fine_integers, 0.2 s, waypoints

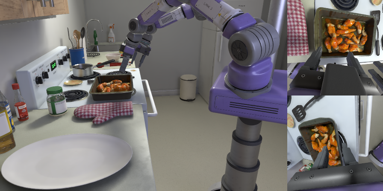R 661 -210 157, 36 20 -91, -79 -46 -41, 40. L 629 -12 190, 42 -1 -91, 36 -92 17, 75. Camera 19 975 475, 42 -83 -37, -90 -44 -3
66141,-21046,15716,-23967,13768,-3013,4003,62870,-1158,18951,29166,6107,6411,7489

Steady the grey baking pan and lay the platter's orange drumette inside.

65820,-21175,16785,-23921,13846,-2933,5630,62966,-1198,18861,29176,5986,6393,7489
